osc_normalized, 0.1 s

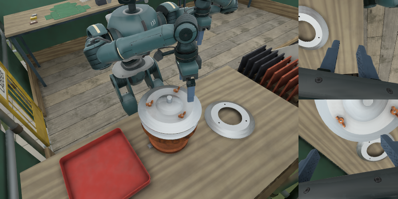R 547 -83 402, 7 6 -100, -89 46 -4, 110. L 321 185 390, 0 -1 -100, -94 33 -1, 32. Base. Camera 871 -412 829, -60 33 -73, 54 84 -7

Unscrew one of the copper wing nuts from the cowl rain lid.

[0.016, -0.009, -0.014, -0.014, 0.014, 0.088, -1.00, 0.000, 0.000, 0.000, 0.000, 0.000, 0.000, 0.42, 0.000, 0.000, 0.000]
